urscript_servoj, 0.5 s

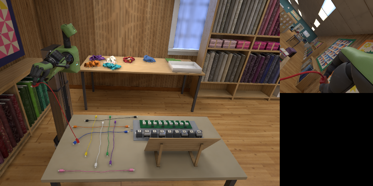R joints 46 88 67 -81 31, 255 -853 1405, -23 -64 -74, 8 -77 64, 5, tips 15 33 124, 16 61 125, 7 45 63, -10 43 56. Torso joints 755. Base. Camera 797 -1609 1801, -1 88 -47, 100 5 6
servoj([0.8107, 1.5283, 1.1679, -1.4122, 0.5397])
rq_move(242)
set_thumb([0.015, 0.033, 0.124])
set_index([0.016, 0.061, 0.125])
set_middle([0.007, 0.045, 0.063])
set_ring([-0.010, 0.043, 0.056])
set_torso([0.755])
set_base([0.000, 0.000, 0.0000])

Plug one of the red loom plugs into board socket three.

servoj([1.0036, 1.5738, 1.2616, -1.7204, 0.5451])
rq_move(255)
set_thumb([0.016, 0.044, 0.120])
set_index([0.017, 0.051, 0.122])
